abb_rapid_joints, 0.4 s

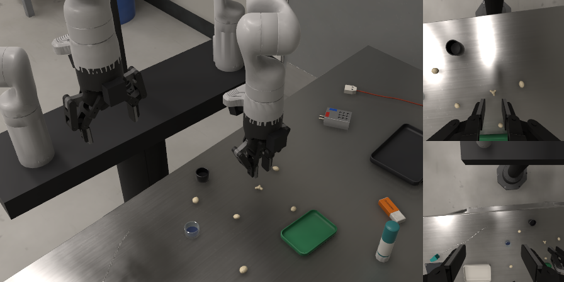R joints -39 32 -81 81 32 93 142, 466 -280 236, 0 0 -100, 0 100 0, 85. L joints 28 53 -16 45 12 83 143, 592 -28 74, -1 0 -100, 4 100 0, 28. Camera 1144 -566 855, -59 44 -68, 62 79 -2
T_ROB_R: MoveAbsJ [-39.5,32.0,-80.8,80.8,31.7,92.9,142.1], vmax, fine, tool0;
T_ROB_R: g_MoveTo 85.3;
T_ROB_L: MoveAbsJ [28.4,53.1,-15.7,45.0,12.4,83.4,142.7], vmax, fine, tool0;
T_ROB_L: g_MoveTo 27.9;

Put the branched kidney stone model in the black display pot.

T_ROB_L: MoveAbsJ [28.4,53.1,-15.6,45.9,12.6,82.1,142.5], vmax, fine, tool0;
